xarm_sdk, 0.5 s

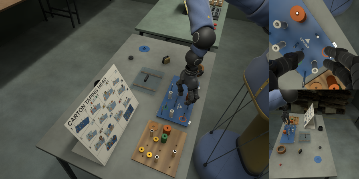R 540 63 135, -4 0 -100, -51 86 3, 41, tips 0 -33 176, 15 31 178, -15 31 178. Base. Camera 760 756 903, 5 -69 -73, -100 -8 0
arm.set_servo_cartesian([539.7, 62.9, 135.3, 178.5, -1.9, -149.5])
arm.set_gripper_position(229)
arm.move_thumb(0.0, -32.5, 176.3)
arm.move_index(15.2, 31.0, 177.9)
arm.move_middle(-15.2, 31.1, 178.3)
base.move(0.0, 0.0, 0.0)

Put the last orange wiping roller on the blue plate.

arm.set_servo_cartesian([610.9, 178.9, 127.7, 179.3, -0.2, -130.7])
arm.set_gripper_position(230)
arm.move_thumb(0.0, -32.9, 176.2)
arm.move_index(15.2, 30.9, 177.9)
arm.move_middle(-15.2, 31.2, 178.3)
